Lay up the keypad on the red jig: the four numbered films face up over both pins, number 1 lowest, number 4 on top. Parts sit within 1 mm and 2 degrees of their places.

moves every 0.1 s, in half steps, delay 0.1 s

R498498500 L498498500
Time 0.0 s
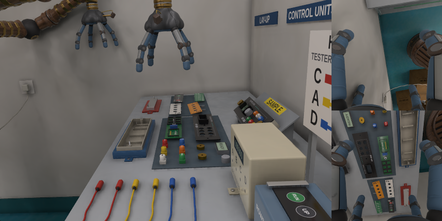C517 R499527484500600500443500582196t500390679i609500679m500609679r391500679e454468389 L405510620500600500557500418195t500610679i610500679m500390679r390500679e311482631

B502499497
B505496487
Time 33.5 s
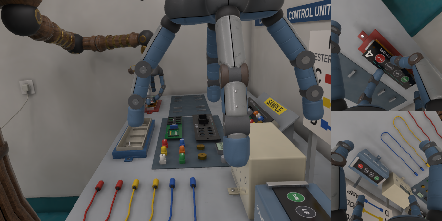C517 R517527329500600500507500600196t500390679i609500679m500609679r391500679e423469285 L476577573500600500400500504031t500526679i632500668m500475679r369500668e378506608

L498508500
L498508498
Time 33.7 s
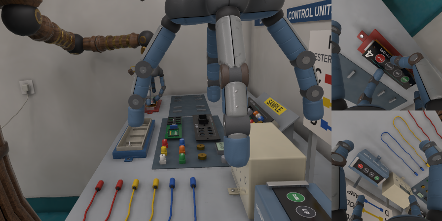C517 R517527329500600500507500600196t500390679i609500679m500609679r391500679e423469285 L476578573500600500400500504031t500526679i632500668m500475679r369500668e378507608

L498506498
L498504500
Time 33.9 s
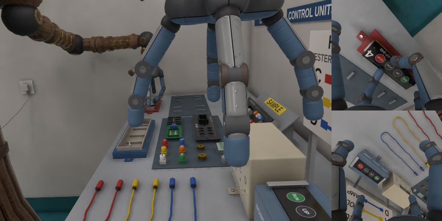C517 R517527329500600500507500600196t500390679i609500679m500609679r391500679e423469285 L476579573500600500400500504031t500526679i632500668m500475679r369500668e378507608

L498504500
L498504498
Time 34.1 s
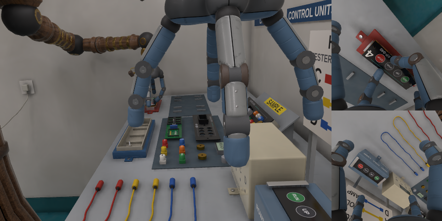C517 R517527329500600500507500600196t500390679i609500679m500609679r391500679e423469285 L476579573500600500400500504031t500526679i632500668m500475679r369500668e378508607

hold
hold
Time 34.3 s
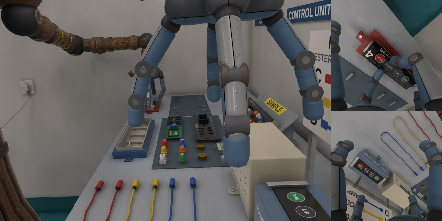C517 R517527329500600500507500600196t500390679i609500679m500609679r391500679e423469285 L476580573500600500400500504031t500526679i632500668m500475679r369500668e378508607

hold
L498496500t500499499i501500500m500502498r499500499
Lt500509500i506500496m500491500r493500496
L498496500t500517500i511500491m500480500r487500491
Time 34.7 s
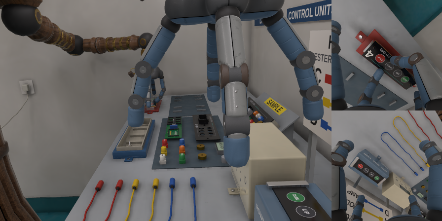C517 R517527329500600500507500600196t500390679i609500679m500609679r391500679e423469285 L476580573500600500400500504032t500526679i633500668m500475679r369500668e378508607

L498496498t500522500i512500490m500477501r488500491
L498494498t500515500
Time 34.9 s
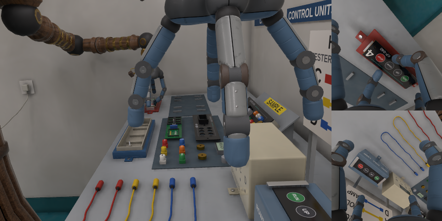C517 R517527329500600500507500600196t500390679i609500679m500609679r391500679e423469285 L476580573500600500400500504048t500535679i638500664m500467678r361500663e378508607

L498490498i504500497
L498476500m500497500
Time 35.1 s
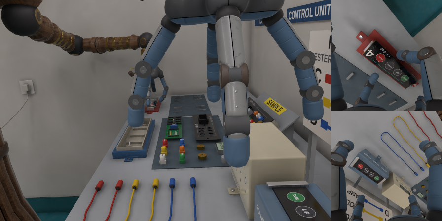C517 R517527329500600500507500600196t500390679i609500679m500609679r391500679e423469285 L476579573500600500400500504075t500548679i645500658m500454679r356500659e378508607

L498456498
L499432490e515466507
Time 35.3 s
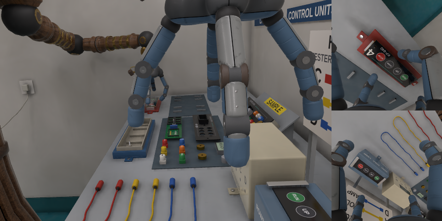C517 R517527329500600500507500600196t500390679i609500679m500609679r391500679e423469285 L476577573500600500400500504079t500550679i647500657m500451679r356500659e378507608

L498412478e521454508
L497408466e523452508
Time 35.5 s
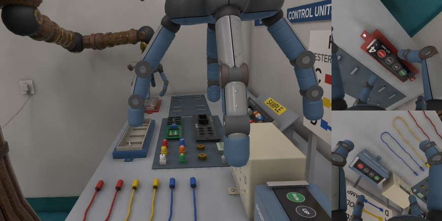C517 R517527329500600500507500600196t500390679i609500679m500609679r391500679e423469285 L476570572500600500400500504079t500550679i646500657m500451679r356500659e379503609

L495416458e525458506
L497438464
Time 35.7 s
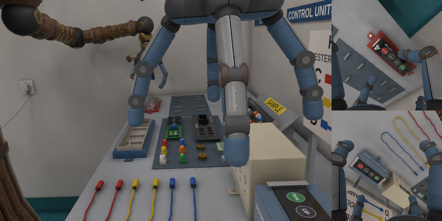C517 R517527329500600500507500600196t500390679i609500679m500609679r391500679e423469285 L476560569500600500400500504079t500550679i646500658m500451679r356500659e381498609

L498460474
L497480486
